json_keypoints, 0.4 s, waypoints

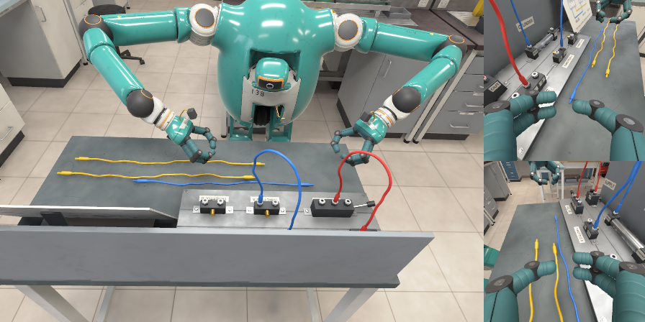R 420 -179 127, 15 81 -56, 99 -14 6, 21, tips 0 -19 129, 12 19 130, -12 19 130. L 423 180 131, 35 -71 -61, -91 -41 -5, 20, tips 0 19 130, 12 -18 131, -12 -18 131. Base. Camera 1023 -128 704, -70 3 -71, 0 100 5
{"right": {"points": [401.6, -277.1, 194.0, 399.6, -176.4, 125.6, 439.7, -182.3, 127.9], "thumb": [0.0, -19.1, 129.5], "index": [11.5, 18.7, 130.4], "middle": [-11.5, 18.6, 130.3]}, "left": {"points": [381.2, 265.0, 204.6, 404.7, 171.7, 130.2, 441.6, 188.0, 132.3], "thumb": [0.0, 19.2, 129.6], "index": [11.5, -18.3, 130.7], "middle": [-11.5, -18.3, 130.9]}, "base": [0.0, 0.0, 0.000]}

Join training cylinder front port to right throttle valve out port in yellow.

{"right": {"points": [383.3, -395.7, 205.9, 367.6, -322.8, 109.6, 408.4, -324.0, 110.8], "index": [11.5, 18.5, 130.3], "middle": [-11.5, 18.7, 130.3]}, "left": {"points": [362.4, 168.1, 213.4, 364.0, 98.7, 113.4, 403.2, 109.8, 114.6], "thumb": [0.0, 19.7, 129.7], "index": [11.5, -18.1, 131.2], "middle": [-11.5, -19.0, 130.8]}, "base": [-0.1, -0.1, 0.000]}
